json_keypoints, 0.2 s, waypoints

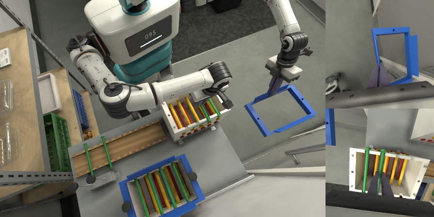R 424 60 232, -9 2 -100, -20 -98 0, 10. L 567 398 178, 33 -7 -94, 92 -19 34, 5. Base. Camera 589 -220 912, -33 18 -93, 56 82 -4
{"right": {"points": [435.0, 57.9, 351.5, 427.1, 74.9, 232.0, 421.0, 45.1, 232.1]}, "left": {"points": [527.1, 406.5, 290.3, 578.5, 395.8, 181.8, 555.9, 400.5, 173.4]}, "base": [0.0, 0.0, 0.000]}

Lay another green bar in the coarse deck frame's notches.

{"right": {"points": [429.0, 59.4, 345.7, 422.6, 71.1, 226.0, 418.5, 51.0, 226.0]}, "left": {"points": [525.7, 406.5, 291.4, 576.1, 396.1, 182.5, 557.8, 399.9, 175.5]}, "base": [0.2, -0.1, 0.000]}
